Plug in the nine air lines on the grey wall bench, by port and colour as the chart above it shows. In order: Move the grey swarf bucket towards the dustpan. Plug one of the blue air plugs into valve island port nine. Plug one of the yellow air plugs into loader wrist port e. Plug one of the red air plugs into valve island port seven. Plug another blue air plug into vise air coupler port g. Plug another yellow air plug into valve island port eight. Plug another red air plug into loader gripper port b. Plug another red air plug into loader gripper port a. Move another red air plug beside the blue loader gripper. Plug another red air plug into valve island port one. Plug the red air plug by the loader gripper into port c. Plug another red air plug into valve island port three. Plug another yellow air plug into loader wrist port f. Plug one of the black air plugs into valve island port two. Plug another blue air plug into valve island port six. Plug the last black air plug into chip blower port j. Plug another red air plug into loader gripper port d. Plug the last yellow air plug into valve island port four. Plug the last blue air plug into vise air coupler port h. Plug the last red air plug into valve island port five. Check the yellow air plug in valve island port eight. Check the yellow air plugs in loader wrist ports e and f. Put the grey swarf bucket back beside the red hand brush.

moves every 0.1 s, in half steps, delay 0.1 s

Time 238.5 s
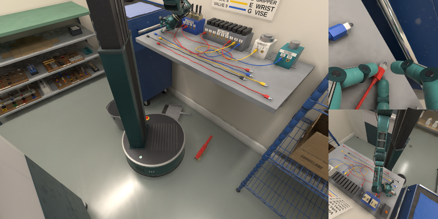C546 R494624585447560560545460580022t500482651i519511652m484509652e511560506

Rt500502502i496498500m502499501
Rt500503501m503498501
R501514498t500503501i496497500m503498501
Rt500497501i496497500m498501501
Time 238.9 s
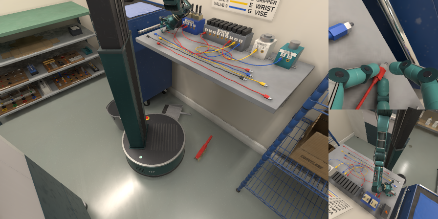C546 R495624584447560560545460580017t500485652i516509653m486508652e511560506

Ri496497500
Ri495497500
Ri495497500
Rt500497501i495497500
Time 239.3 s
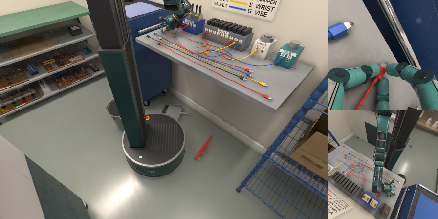C546 R495624585447560560545460580013t500485652i511507653m486508652e511560506

Ri495497500
Rt500498501m499500501
R499512497t500509496i487492491m513493493
Rt500520489i475486478m525485482
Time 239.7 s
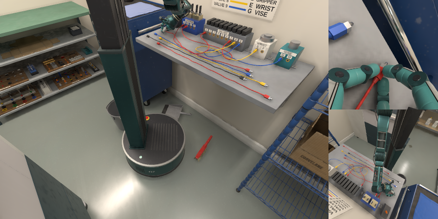C546 R495624585447560560545460580009t500485651i506504653m486508652e511560506

Rt500528482i468482467m534480471
Rt500526483i469482469m531482474
Rt500524484i470483470m530483475
Rt500523485
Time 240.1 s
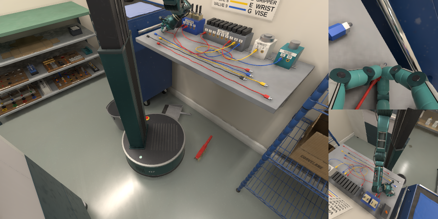C546 R494624585447560560545459580002t500489649i504502651m490506650e511560506

R502514494
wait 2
Ri487493491
Ri507504503
Ri510506504
Ri513507504
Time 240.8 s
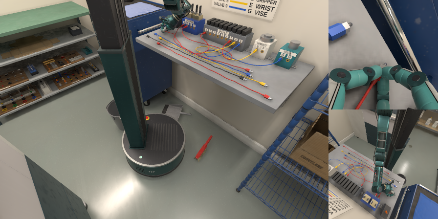C546 R494624585447560560545459580002t500489649i504502651m490506650e511560507

Ri504502501
Ri497498499
hold
hold
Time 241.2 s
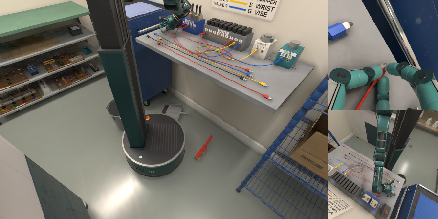C546 R494624585447560560545459580008t500490649i512507654m490506650e511560507

hold
R502496496
R500478496
R499464497
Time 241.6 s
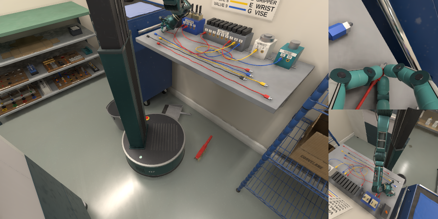C546 R495623584447561559545460580005t500491649i509505653m489506650e510562505

R499460497
R499474497
hold
hold
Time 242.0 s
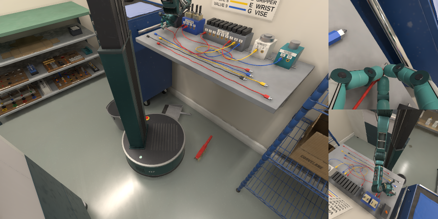C546 R494617584447561559545460580005t500491649i509505653m489506650e510563503

hold
hold
R504492495500512500500
R507482490500526500500
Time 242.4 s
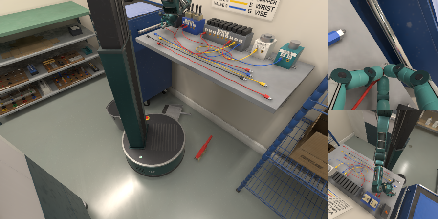C546 R494617584447561559545461580005t500491649i509505653m489506650e510563503

R509472484500540500500
R512466483502548501500
R512462481502552501500
R514464482502554501500
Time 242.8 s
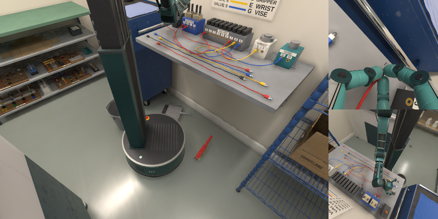C546 R497612582464561571563460567005t500491649i509505653m489506650e505573492

R517466481502556501500
R521472476500556500500
R531480470500556500500
R538490462502556501500
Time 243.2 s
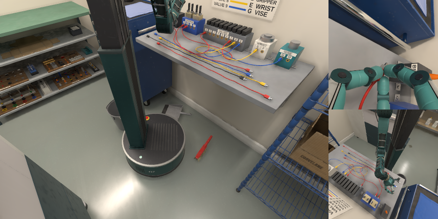C546 R501605578494561579584460537005t500491649i509505653m489506650e499580479

R547500457502556501500
R550506454500554500500
R553508453500554500500
R554510456500554500500
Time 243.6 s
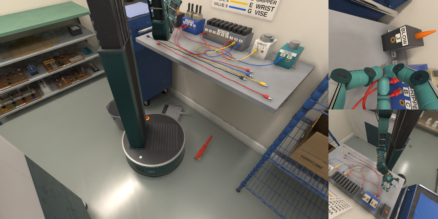C546 R513604569528561574592461498005t500491649i509505653m489506650e494584465

R555514463500552500500
R553520473497546501500
R551524483497538503500
R547524492497532503500
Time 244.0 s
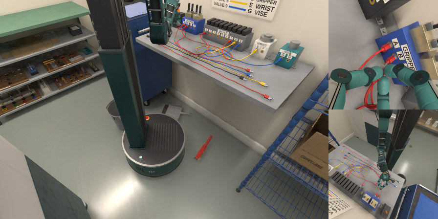C546 R525608561551562560586461467005t500491649i509505653m489506650e493585461

R546526500497526503500
R545524506497520503500
R539520515
R531516520500504500500
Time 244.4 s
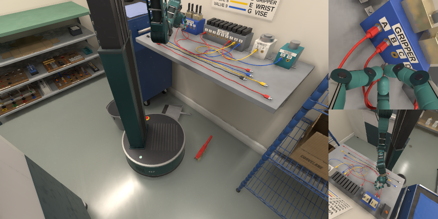C546 R534613561559565549580462454005t500491649i509505653m489506650e494584465

R518510514
hold
R500498500500500500500
hold
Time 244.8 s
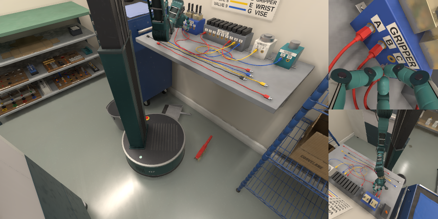C546 R538615564559564548580462453005t500491649i509505653m489506650e495584467

hold
R509500508499502502500
R520498515497502503500
R523498518
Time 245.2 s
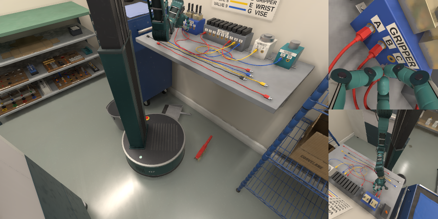C546 R538614564559565548580462453005t500491649i509505653m489506650e496584468

R519498517
R519498517
R523496518
R523498517503502499500
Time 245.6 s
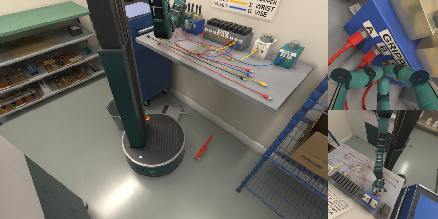C546 R541614567558567546580463453004t500491649i509505653m489506650e498582473

hold
Ri499500500
Ri501501501
R514500508
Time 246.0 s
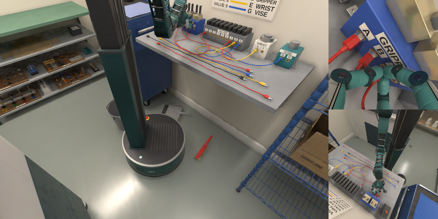C546 R542614568558567546580463453003t500491649i506504652m489506650e498582473

R506500502i502501501
R500500496i503502501
R498500495
R498500495
hold
